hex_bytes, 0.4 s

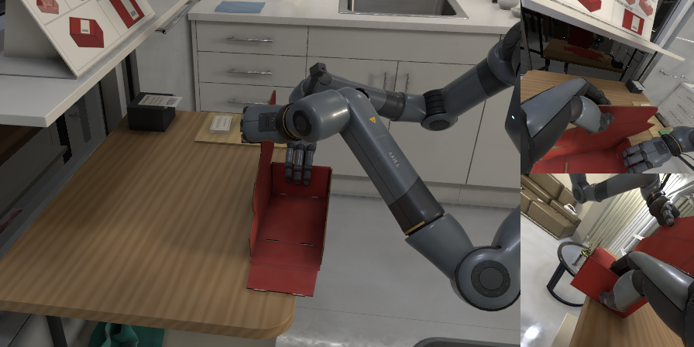R 108 670 1110, -6 92 -39, -15 -39 -91, 17, tips 16 34 122, 25 68 125, 6 69 124, -15 69 121. L 17 461 970, 13 57 81, 99 -4 -13, 0, tips 18 -44 121, 24 -58 124, 6 -59 124, -14 -60 121. Base. Camera 1487, 0 51 86, 100 -1 0

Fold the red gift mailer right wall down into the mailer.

7FF80A83FB887FB7FAFBA8078437DE7FF7DA7FA8007F3802800800800800800800800800800FFF800800800800800800800800800800800800800800800
